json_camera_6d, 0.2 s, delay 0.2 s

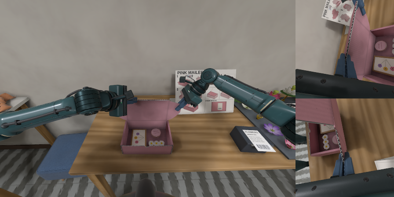R 155 49 577, -53 68 51, -1 -60 80, 2. L -61 6 490, 50 -2 87, 0 100 1, 2. Base. Camera 558, 0 -80 -60
{"right": {"position": [0.155, 0.049, 0.577], "rotation": [-0.850, -0.416, -0.325, -0.009, -0.605, 0.796], "gripper": 0.002}, "left": {"position": [-0.061, 0.006, 0.490], "rotation": [0.868, 0.004, -0.496, 0.004, 1.000, 0.015], "gripper": 0.002}, "base": [0.000, 0.000, 0.000]}

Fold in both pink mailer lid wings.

{"right": {"position": [0.155, 0.050, 0.577], "rotation": [-0.849, -0.417, -0.324, -0.012, -0.599, 0.801], "gripper": 0.000}, "left": {"position": [-0.060, 0.028, 0.498], "rotation": [0.870, 0.242, -0.429, 0.006, 0.866, 0.500], "gripper": 0.000}, "base": [0.000, 0.000, 0.000]}
